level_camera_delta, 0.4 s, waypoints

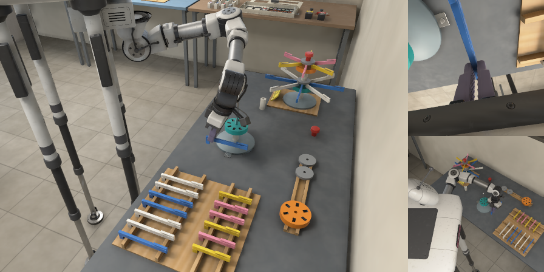R 23 630 811, -25 96 10, -39 0 -92, 7. Base. Camera 1538, 0 61 79, 100 1 0

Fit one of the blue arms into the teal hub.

R617467565501500501493 B500500500
